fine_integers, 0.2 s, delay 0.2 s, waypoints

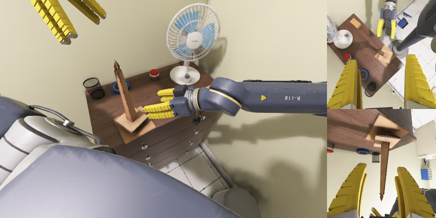R 329 209 185, -7 85 -52, -99 -2 10, 76. L 305 378 409, 16 -48 -86, -95 -33 0, 110. Camera 86 37 528, 54 30 -78, 48 -87 0
32905,20897,18496,-15948,16551,10092,7558,30523,37835,40864,22546,-16058,6105,10986

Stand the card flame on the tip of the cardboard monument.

done
